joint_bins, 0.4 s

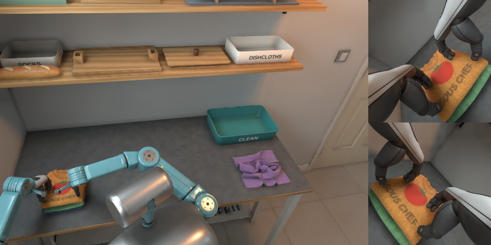R joints 131 -14 -91 69 72 -91 92, 590 137 885, 0 4 -100, 99 -16 -1, 48, tips 15 15 124, 21 79 125, 4 78 125. L joints 116 57 -75 96 92 -71 7, 635 256 884, -2 -3 -100, -83 55 1, 49, tips 16 -15 124, 21 -78 125, 4 -79 125. Torso joints 80. Base. Camera -271 249 1950, 59 -49 -64, -59 -81 7

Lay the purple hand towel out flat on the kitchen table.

135 132 146 108 143 120 98 130 128 128 128 127 127 128 128 128 128 145 102 133 82 144 91 104 128 127 128 128 128 128 128 128 129 128 128 128 128 128
